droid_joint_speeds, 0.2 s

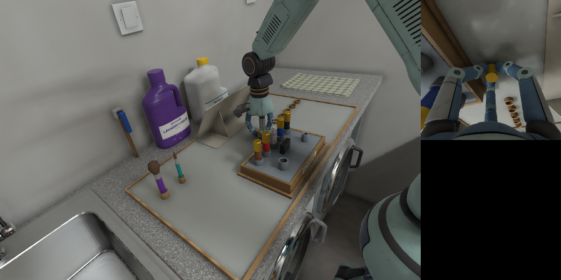R joints 14 26 109 3 40 35, 445 -112 37, -1 0 -100, 63 -77 -1, 16, tips 0 -15 146, 15 9 146, -13 8 146. Torso joints 296. Base. Camera 96 469 475, 61 -58 -55, -75 -65 -15

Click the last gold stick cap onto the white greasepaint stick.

[-0.01, -0.29, -0.03, -0.01, 0.32, 0.16, 1.00, 0.000, 0.000, 0.000, 0.000, 0.000, 0.000, 0.000, 0.000, 0.000, 0.000, 0.000, 0.000, 0.00]
